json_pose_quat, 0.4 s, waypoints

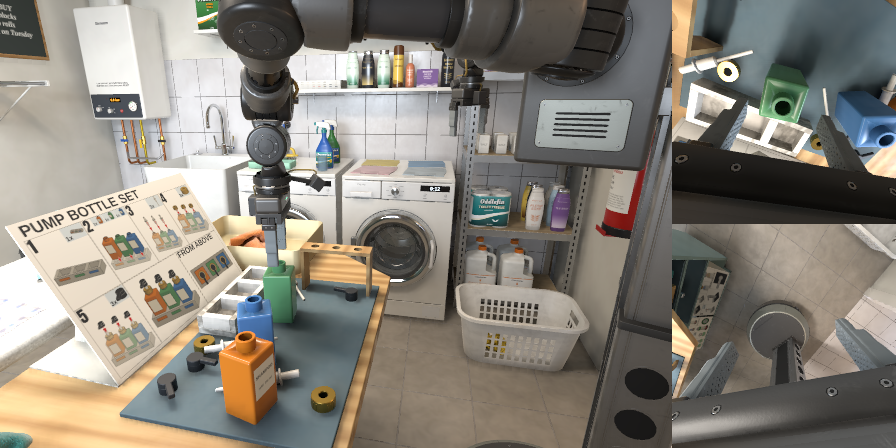R 369 -350 331, 0 0 -100, -42 -91 0, 110. L 509 352 155, -1 0 -100, -54 84 0, 78. Base. Camera -2 883 453, 54 -78 -32, -82 -57 -1
{"right": {"position": [0.369, -0.350, 0.331], "rotation": [0.002, 0.976, -0.217, -0.002], "gripper": 0.110}, "left": {"position": [0.509, 0.352, 0.155], "rotation": [0.004, 0.279, -0.960, -0.001], "gripper": 0.078}, "base": [0.000, 0.000, 0.000]}

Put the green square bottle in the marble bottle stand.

{"left": {"position": [0.509, 0.351, 0.089], "rotation": [-0.003, 0.275, -0.961, 0.001]}}
